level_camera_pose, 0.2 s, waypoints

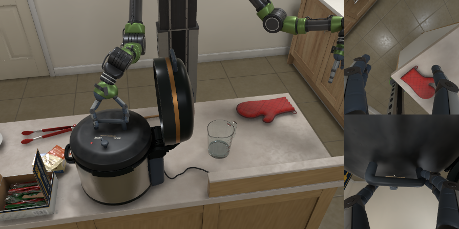R -249 855 964, 12 84 -53, 97 1 23, 91, tips 0 -55 145, 12 48 147, -12 58 146. L 770 934 1379, 6 100 -4, -59 0 -81, 126, tips 0 75 145, 12 -74 147, -12 -74 147. Camera 1179, -1 65 76, 100 2 0
R438714491512584447597501523091t500500500i500500500m500500500 L692734595506600496441500419126t500500500i500500500m500500500

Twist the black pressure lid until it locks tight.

R437714492510584447598500519077t500504500i500502500m500493501 L692733595506600496441500419126
